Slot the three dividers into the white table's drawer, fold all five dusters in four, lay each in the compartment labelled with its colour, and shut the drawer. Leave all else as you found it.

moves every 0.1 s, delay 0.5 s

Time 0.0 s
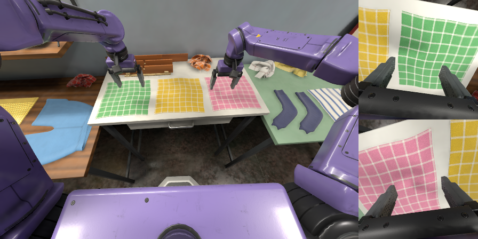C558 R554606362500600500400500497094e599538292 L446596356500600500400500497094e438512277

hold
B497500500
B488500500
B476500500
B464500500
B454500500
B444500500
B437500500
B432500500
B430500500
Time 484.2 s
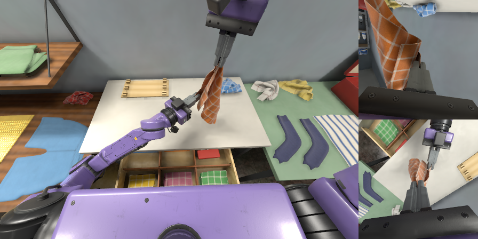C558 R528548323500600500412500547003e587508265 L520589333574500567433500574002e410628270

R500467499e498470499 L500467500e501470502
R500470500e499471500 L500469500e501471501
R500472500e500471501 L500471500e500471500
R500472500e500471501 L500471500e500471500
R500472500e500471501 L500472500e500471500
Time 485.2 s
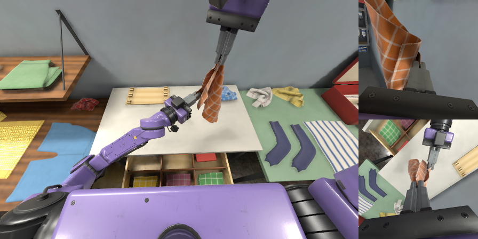C558 R528547323500600500412500547003e586508265 L520587333574500567433500574002e410628270

hold
hold
hold
R498504501500493500500e504505509 L494500500497502504500
R497509503500486499500e508511517 L487501500493504508500
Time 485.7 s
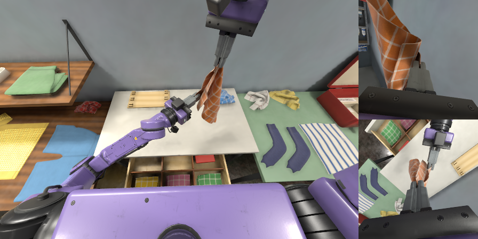C558 R528549323500600500412500547003e587508265 L520589333574500567433500574002e410628269

R495514505500480499500e510514521 L481501500490506511500
R495516506500478500500e509514520 L478501501489508513500
R494517506500478500500e507513518 L478500500489508514500
R495516505500478500500 L478500500490508514500e463446518
R495516505500477500500 L478500499490508514500e465443515
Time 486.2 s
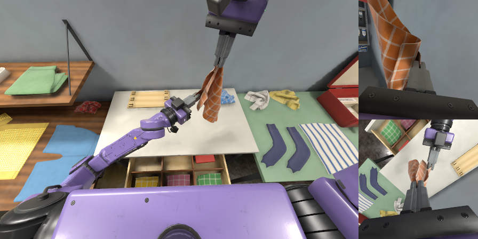C558 R528549323500600500410500544003e587508266 L519589333575502566434500575002e410628270

R495516505500477500500 L477501500490508514500
R494517505500477500500 L477501500490508515500
R494516505500477500500 L477501501490508515500
R494516505500477501500 L477501500491508515500
R495516506500477501500 L478501500491508515500
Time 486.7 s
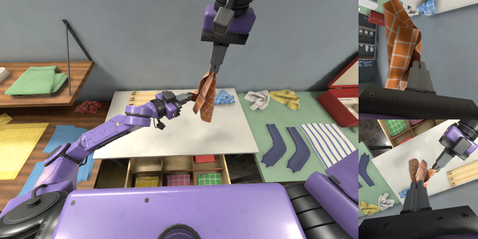C558 R526556325500600500401500514003e591514274 L511590333578525556442500581002e394608278

R495516506500478501500 L478500500491508515500
R495516506500478500500 L478500499491508515500
R495517505501478500500 L478501499492508515500
R494517505501477500500 L478501499492508516500
R495516505501477500500 L478501500493508516500e502485507
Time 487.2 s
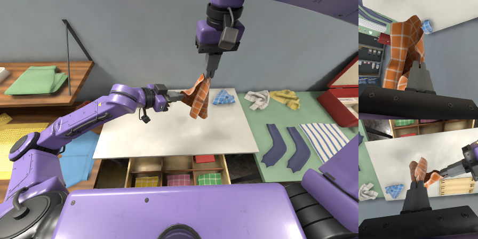C558 R524561327500600500401500486003e591518279 L503590333577545545449500586002e387594280

R495516505500477500500 L479500500493508516500
R495516506500477500500 L478501500494508516500
R495516506500477500500 L478501500494508516500
R494517506500477500500 L478501500494508517500
R494516505500477500500e499517514 L478501500494508517500
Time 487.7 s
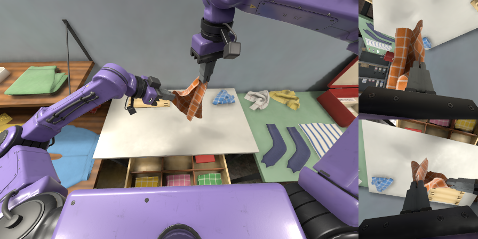C558 R521569330500600501411500454003e592523285 L493590333568566531459500591002e385584282

R494517505500477500500 L478500500495508517500
R495516505500478500500 L478501500495508517500
R495516505500478500500 L478501500496508517500
R495516505500477500500 L478501500496508517500e508485508
R495517505500477500500 L478501500496508517500e507485507
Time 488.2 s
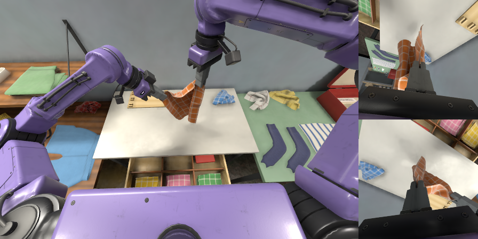C558 R519575332500600500430500429003e592529290 L485591333555582518469500595002e387578285

R495517505500477500500e499518512 L478501500496507517500e508485507
R495516506500477500500e498519512 L478501501497507517500e507484506
R495516505500477500500 L478501501497507517500e508483506
R495516506501477500500 L478501500498508517500e506483504
R494516505501478501500 L477501500498508518500e507482504
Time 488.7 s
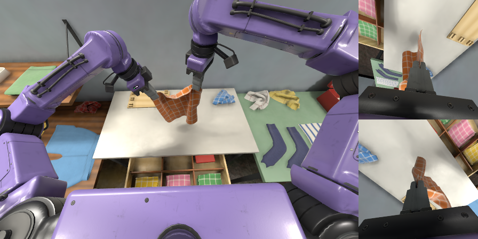C558 R517581334500600500454500411003e591535295 L476592333537593508480500598002e389571288

R494517505500478500500 L478501499498508518500e507483504
R495516505500479500500 L479500500499507517500
R497512504500484500500 L485500500499505512500
L491500500500503507500
hold
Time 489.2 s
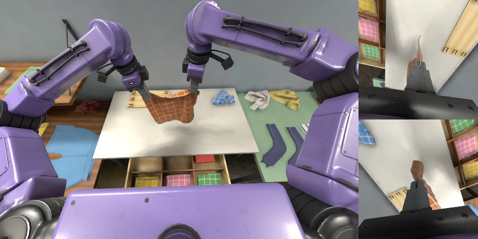C558 R515588336500600500484500401003e590542299 L467592333516599502489500599002e392565290

L497500500
hold
hold
hold
hold
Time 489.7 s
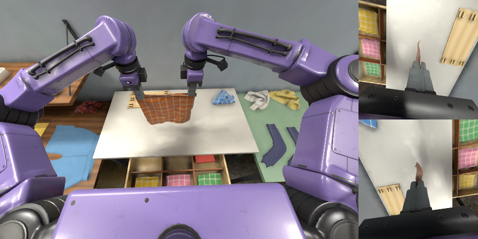C558 R513592337499600500504500400003e589546301 L462592333501600500496500600002e393561290

hold
hold
hold
hold
hold
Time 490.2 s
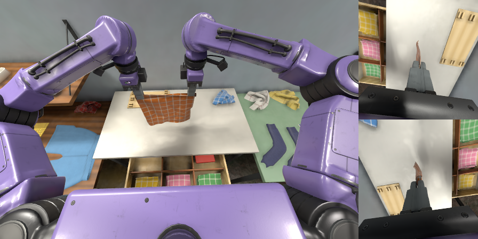C558 R513592338499600500504500400003e589546302 L462592333500600500496500600002e393561290

hold
hold
hold
hold
hold
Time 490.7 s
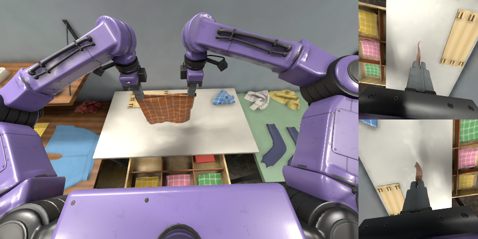C558 R513592338499600500504500400003e589546302 L462592333500600500496500600002e393561290

R492502509502500499500 L490501509502500501500
R483504517504500499500 L480502519504500501500
R474507525506500499500 L471503527505500501500
R470508528506501500500 L466504531506500500500
R469509529507501500500e468509512 L464504531507500500500e490516493
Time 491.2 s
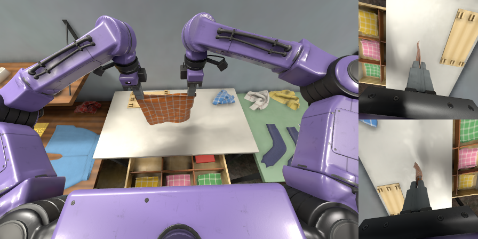C558 R513592338499600500504500400003e589546302 L462592333500600500496500600002e393561291

R470508529507501500500 L465504532507500500500
R471508529508500500500 L465503531507500501500
R470508529508501500500 L466503532507500501500
R470508529508501500500 L465503532508500501500
R470508529507501500500 L464504532508499501500
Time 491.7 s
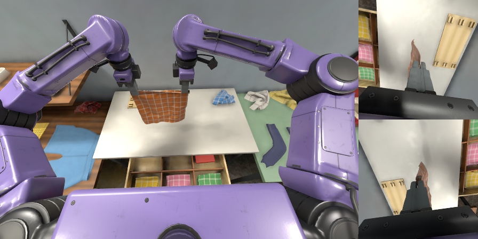C558 R505594346499600506504506400003e580547305 L453593342500600506496494600002e391564288

R470508529507501500500e464511504 L464503532508499501500e496514496
R472508527507500499500 L466504529507499501500e497515496
R480511514 L475508514
R490513499503501499500 L485512497502500501500
R499516485501501500500 L493515483
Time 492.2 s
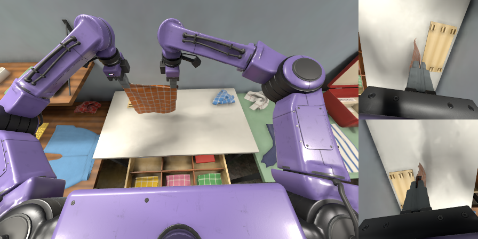C558 R493597355499599514504514401003e569550308 L442594353500599513497487599002e389568287

R503516478499501500500 L497516475499500501500
R505517476 L499517473498499501500
R504518476498501499500e512505501 L499519472497499500500
R504523475496500499500e510508502 L498524471496499500500
R504528473494501499500e510510502 L498529469495500500500
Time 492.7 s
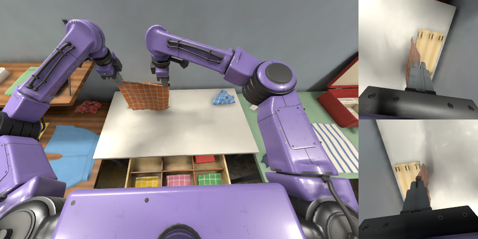C558 R484602360499598520504520402003e559554309 L432598358500598520497480598002e386574284

R504532471493500498500e508512502 L498533468493500500500
R504534469493501498500e508513502 L499535467492500500500
R505535469493501498500 L499536466492500500500
R505535469492501499500 L499537466492500500500
R504535469492501499500 L499537466493499500500
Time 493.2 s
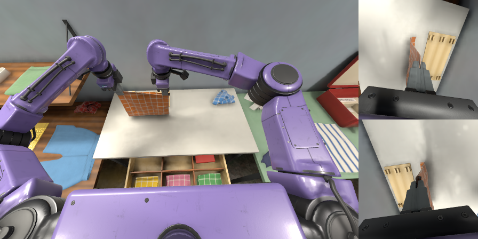C558 R484609351498599516504516401003e563556310 L432606348500599516496484599002e380575277

R504535469492500499500 L499536467492499501500
R504535469492500498500e504516502 L499536467492499501500e493509485
R505535469492500498500e503518502 L499536467492500501500e493510484
R504535469492501498500e504518501 L499536466492500500500
R504535469493501499500e504519501 L499536466493500500500
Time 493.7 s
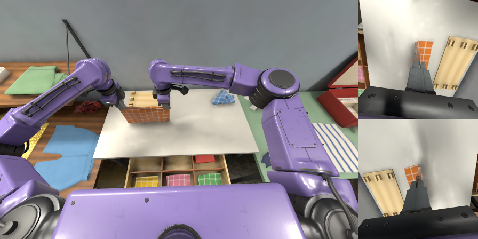C558 R485621340498600508504508400003e565560310 L433618336501600507497493600002e377578272

R504535469493501499500 L499536466493500500500
R504533469493500499500 L499535466492500500500
R504529472492500498500 L499532469491500500500
R504524475491500498500 L499527473491500500500
R504520478490501498500 L499523476490500501500
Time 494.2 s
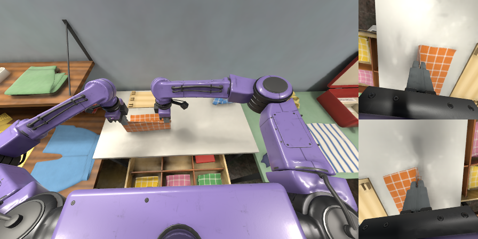C558 R485634328499600497504497400003e567566311 L433632324501600497496503600002e374581266

R504518479490501499500e501516499 L499521477490500501500
R504517479490501499500 L499520477490500501500e501506499
R504516481491500499500 L499520478491500500500e500506497
R504516485 L499518483e499508495
R503514491499500498500 L498516489499500500500e500506495
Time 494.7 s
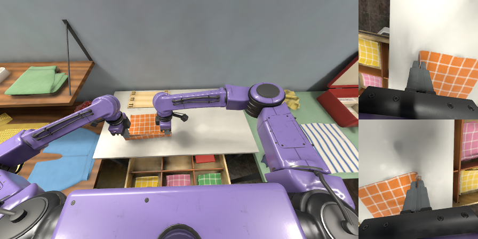C558 R486646316499599486504486401003e567573311 L434645311501599486497514599002e373584261

R503514495502500499500 L498514494502500501500e498503494
R503513497505500499500 L498513496505500501500
R503510498509501499500 L498510498509500501500
R503507499514501499500 L498507499514500501500
R502504500517501500500 L498504499517500502500
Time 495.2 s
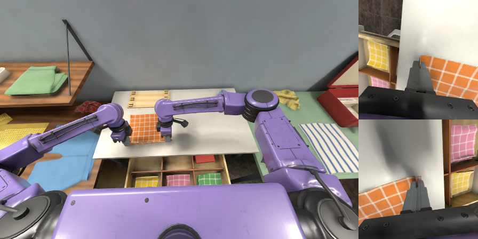C558 R486652310499597476504476403003e567579311 L434653304502597476497524597002e373586260

R502503500518500500500 L498503499518500502500
R502501501514500500500 L498502499514500501500
R503501501
hold
hold
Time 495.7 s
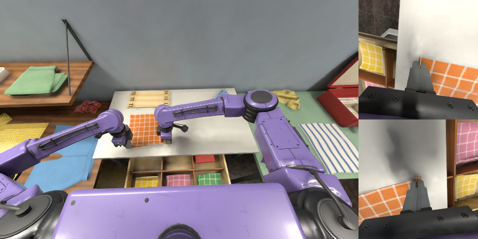C558 R486656309499599486504486401003e567579311 L434656303501599485496515599002e371586257

hold
hold
R502502501 L499502501
R501504500500501498507 L500502500500500501515
R501504498 L500502498500500501509
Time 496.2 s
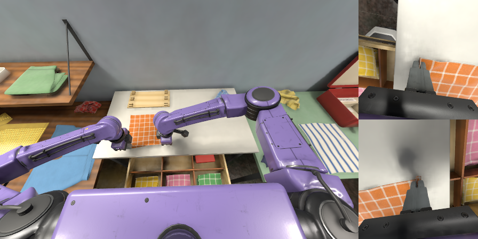C558 R486656309498600500504500400003e567576311 L434656303501600500497500600002e369583252

R500503496500500499511 L501501496500500500516
R500502494 L501500494
R501502492500500500510 L501500492500500500510
R501502491 L501500492
R501500492 L501499492
R501494494 L501493495
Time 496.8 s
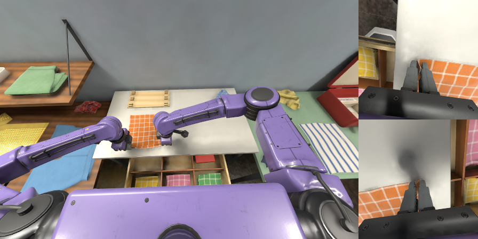C558 R486657308500600500504500400021e566576311 L434657302500600500497500600021e369583252

R501487497e501494500 L500486497
R501480499e502491500 L500480499
R500477500 L500479499
R500482500 L501484499
hold
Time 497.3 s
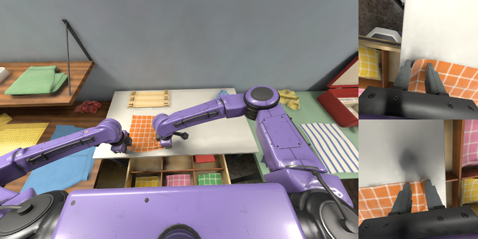C558 R486657306499600500504500400031e566575311 L434656300500600500497500600031e369582251

hold
hold
hold
R513497512500506500500 L502497502
R526494524500512500500 L504495504
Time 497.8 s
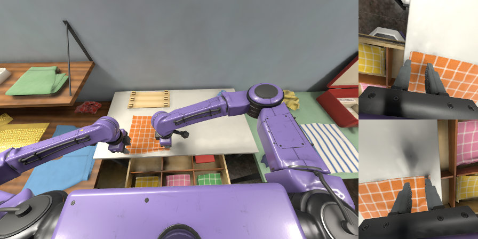C558 R486650305499600500504500400031e567572311 L434651299500600500497500600031e368580249

R538491536500518500500e538492495 L506492505e501505506
R544490540500520500500e541493493 L507492506e501505507
R545490541500521500500e540494491 L507491505e502506507
R545490541500521499500e537492490 L506491506
R544490540500521499500e535493489 L506491505
R544490540500520499500 L506492505
